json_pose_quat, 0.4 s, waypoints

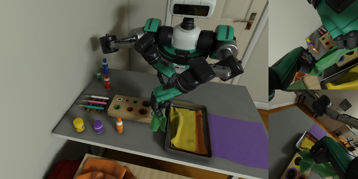R 479 -45 176, 0 -1 -100, -9 100 0, 0, tips 16 43 122, 21 56 125, 4 52 124, -12 50 122, -28 52 109. L 636 -31 176, 0 0 -100, -9 100 0, 0, tips 12 -48 121, 20 -55 126, 4 -57 126, -13 -49 121, -28 -51 110. Base. Camera 1112 10 630, -75 -24 -61, -31 95 1
{"right": {"position": [0.479, -0.045, 0.176], "rotation": [0.001, 0.046, -0.999, 0.003], "gripper": 0.000, "thumb": [0.016, 0.043, 0.122], "index": [0.021, 0.056, 0.125], "middle": [0.004, 0.052, 0.124], "ring": [-0.012, 0.050, 0.122], "little": [-0.028, 0.052, 0.109]}, "left": {"position": [0.636, -0.031, 0.176], "rotation": [0.001, 0.044, -0.999, -0.002], "gripper": 0.000, "thumb": [0.012, -0.048, 0.121], "index": [0.020, -0.055, 0.126], "middle": [0.004, -0.057, 0.126], "ring": [-0.013, -0.049, 0.121], "little": [-0.028, -0.051, 0.110]}, "base": [0.000, 0.000, 0.000]}

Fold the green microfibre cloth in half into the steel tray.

{"right": {"position": [0.477, -0.036, 0.155], "thumb": [0.017, 0.057, 0.117], "index": [0.020, 0.046, 0.121], "middle": [0.005, 0.049, 0.122], "little": [-0.028, 0.051, 0.109]}, "left": {"position": [0.636, -0.022, 0.156], "thumb": [0.020, -0.076, 0.105], "index": [0.020, -0.034, 0.116], "middle": [0.005, -0.044, 0.120], "ring": [-0.013, -0.050, 0.121]}}
